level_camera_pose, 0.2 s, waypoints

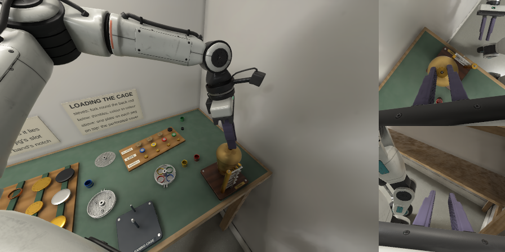R 212 658 19, -78 46 44, 49 0 87, 30. L 138 315 303, 32 94 -9, -27 0 -96, 24. Base. Camera 1360, 0 64 77, 100 0 0
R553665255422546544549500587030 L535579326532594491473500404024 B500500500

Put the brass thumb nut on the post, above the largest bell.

L534579326532594491473500404000
